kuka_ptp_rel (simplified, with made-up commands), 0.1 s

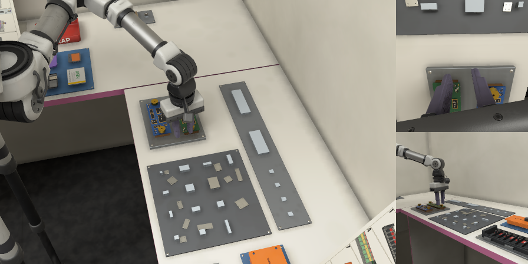R joints -63 105 105 125 86 70 23, 633 23 55, 0 0 -100, -99 -13 0, 30. Torso joints 663. Base. Camera 389 -861 1018, 21 65 -73, 95 -31 0

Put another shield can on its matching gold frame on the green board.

PTP_REL {A1 1.78, A2 -0.06, A3 -0.17, A4 1.77, A5 0.31, A6 -0.27, A7 -6.61}
